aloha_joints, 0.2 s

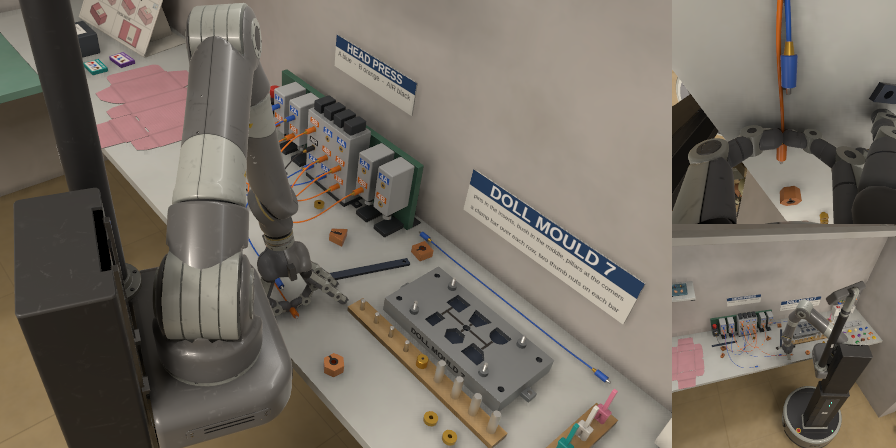R joints -72 53 -11 120 -7 18 60, 287 315 3, 9 -20 -98, 99 6 8, 0, tips 0 -13 156, 30 115 165, 0 7 158, -30 112 168. Torso joints 866. Base. Camera -22 -604 1107, 30 69 -66, 94 -35 6
[-1.261, 0.927, -0.199, 2.097, -0.129, 0.313, 1.044, 0.00, 0.000, -0.013, 0.156, 0.030, 0.115, 0.165, 0.000, 0.007, 0.158, -0.030, 0.112, 0.168, 0.866, 0.000, 0.000, 0.000]

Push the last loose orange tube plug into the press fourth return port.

[-1.260, 0.929, -0.198, 2.096, -0.130, 0.315, 1.042, 0.00, 0.000, -0.001, 0.149, 0.030, 0.108, 0.169, 0.000, -0.014, 0.145, -0.030, 0.110, 0.169, 0.866, 0.000, 0.000, 0.000]
